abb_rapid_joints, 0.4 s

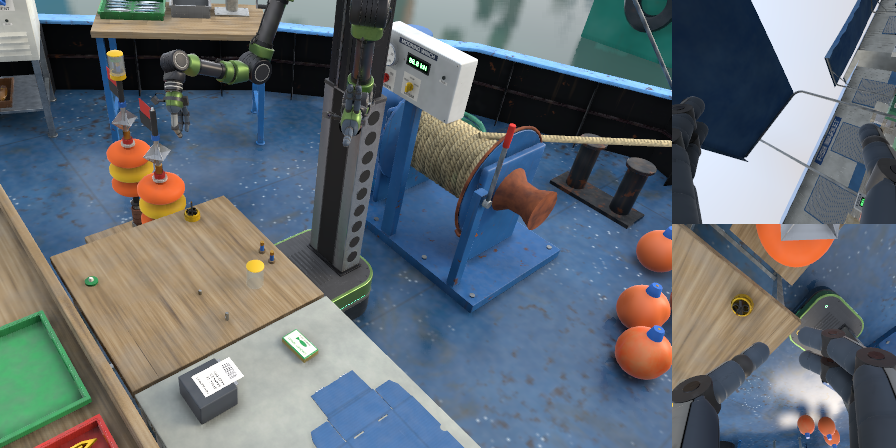R joints -2 15 97 30 -86 145, 573 -137 1100, -11 7 -99, -70 -71 2, 24, tips 0 -21 146, 12 20 146, -12 20 146. L joints 44 -20 141 1 -35 -1, 403 524 1431, 59 55 58, 43 40 -81, 126, tips 0 75 145, 12 -74 147, -12 -74 147. Torso joints 838. Base. Camera 1382 1525 2178, -54 -56 -63, -77 64 10
T_ROB_R: MoveAbsJ [-2.2,15.1,97.4,29.8,-86.3,144.6], vmax, fine, tool0;
T_ROB_R: g_MoveTo 24.4;
T_ROB_R: Set_thumb [0.0,-21.4,145.7];
T_ROB_R: Set_index [11.5,20.3,146.5];
T_ROB_R: Set_middle [-11.5,20.0,146.4];
T_ROB_L: MoveAbsJ [43.6,-20.4,141.1,0.9,-34.9,-0.8], vmax, fine, tool0;
T_ROB_L: g_MoveTo 126.1;
T_ROB_L: Set_thumb [0.0,75.2,145.4];
T_ROB_L: Set_index [11.5,-74.1,146.5];
T_ROB_L: Set_middle [-11.5,-74.1,146.5];
Set_torso [838.2];
Set_base [0.0,0.0,0.0];

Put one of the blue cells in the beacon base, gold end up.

T_ROB_R: MoveAbsJ [-15.1,11.2,86.2,28.4,-70.6,137.8], vmax, fine, tool0;
T_ROB_R: g_MoveTo 25.4;
T_ROB_R: Set_thumb [0.0,-21.9,145.8];
T_ROB_R: Set_index [11.5,20.4,146.1];
T_ROB_R: Set_middle [-11.5,20.6,146.6];
